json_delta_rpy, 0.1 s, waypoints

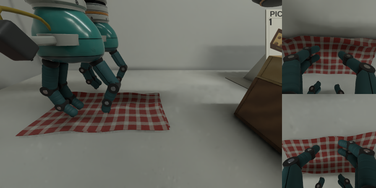R 354 101 866, 0 1 -100, 0 100 1, 42, tips 0 -31 146, 12 29 146, -12 29 147. L 474 102 865, 1 0 -100, 0 -100 0, 42, tips 0 30 145, 12 -29 146, -12 -29 146. Base. Head 0 30. Camera 193 0 986, 87 0 -50, 0 -100 0

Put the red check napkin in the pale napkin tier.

{"right": {"position": {"x": 10.0, "y": -1.0, "z": -17.0}, "thumb": {"thumb_x": 0.0, "thumb_y": -0.7, "thumb_z": -0.3}, "index": {"index_x": 0.0, "index_y": 0.1, "index_z": -0.1}, "middle": {"middle_x": 0.0, "middle_y": 1.2, "middle_z": -0.3}}, "left": {"position": {"x": 10.0, "y": -1.0, "z": -17.0}, "grip": 0.35, "thumb": {"thumb_x": 0.0, "thumb_y": 0.7, "thumb_z": 0.3}, "index": {"index_x": 0.0, "index_y": 0.5, "index_z": 0.1}, "middle": {"middle_x": 0.0, "middle_y": -0.7, "middle_z": 0.6}}, "base": {"forward": -0.1, "left": 0.0, "turn_left": 0.0}, "head": {"pan": 0.1, "tilt": -0.6}}
